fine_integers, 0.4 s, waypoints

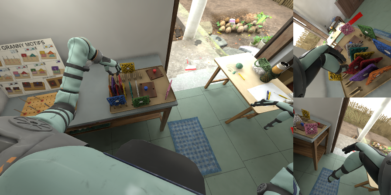R 422 -338 175, -15 40 -91, 94 34 0, 81, tips 13 -10 103, 18 89 104, 3 90 105. L 456 358 151, 1 1 -100, -53 85 1, 12, tips 13 -28 103, 17 -52 104, 3 -54 105. Base. Head 20 54. Camera 104 25 617, 48 20 -85, 34 -94 -3
42152,-33812,17499,-15884,-22566,-3514,8060,1265,-1035,10330,1779,8899,10427,341,8963,10528,45601,35831,15062,-8551,30077,153,1197,1306,-2821,10332,1736,-5172,10436,341,-5383,10463,0,0,0,3471,9414

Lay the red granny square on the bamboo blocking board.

42096,-33755,17546,-16020,-22607,-3438,8060,1258,-1031,10331,1785,8896,10429,337,8961,10529,46590,34813,12909,-8598,30033,84,1663,1271,-2454,10425,1734,-5372,10469,342,-5387,10525,2,-1,-2,3371,9394
